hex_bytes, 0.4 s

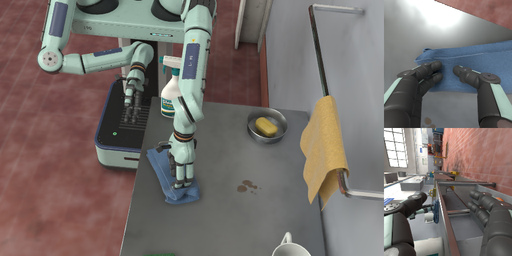R -179 1157 1046, -9 21 -97, 2 98 21, 96, tips 0 -60 177, 15 59 178, -15 59 178. L 8 1114 725, -9 98 -17, -36 13 93, 23, tips 0 23 175, 15 -23 178, -15 -23 177. Camera 2033, 4 77 64, 100 -5 0

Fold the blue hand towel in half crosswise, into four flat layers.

7FF8008008008008005D28008008008008008008008008007A98037E480080080079E8009357F38007097FC8006E47F6
